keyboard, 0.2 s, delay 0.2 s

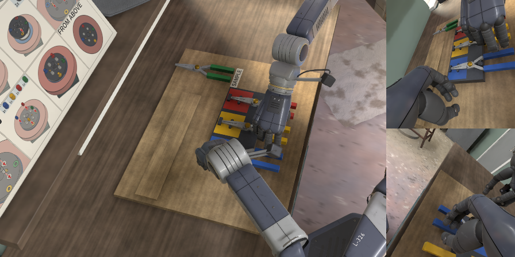R 155 1022 793, 0 100 0, -39 0 -92, 11, tips 15 33 124, 24 59 125, 6 59 125, -10 40 66, -21 39 59. L 19 998 686, 0 100 0, 22 0 -98, 11, tips 15 -33 124, 24 -59 125, 6 -58 125, -10 -41 66, -21 -39 60. Base. Camera 1094, -4 77 64, 100 5 0

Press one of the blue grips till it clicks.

R> d8 f14 s20 e1 x11 thumb 0 2 0 index 0 -3 0 middle 0 -4 0 L> d15 f24 s8 q1 x11 thumb 0 -2 1 index 0 3 0 middle 0 2 0
